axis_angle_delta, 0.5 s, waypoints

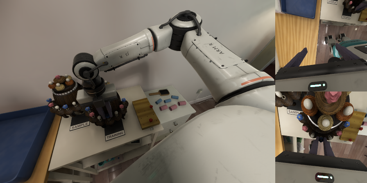R 413 -57 204, 0 0 -100, -27 -96 0, 20. L 207 309 512, 0 0 -100, 0 -100 0, 128. Base. Head -34 45. Camera 137 -46 599, 59 -39 -71, -56 -83 0

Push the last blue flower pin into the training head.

right position: -0.1 0.1 -1.2; rotation: 0.39 0.89 0.25 0.3; gripper: 0.0
left position: 0.0 0.0 0.0
base: 0.0 0.0 0.0
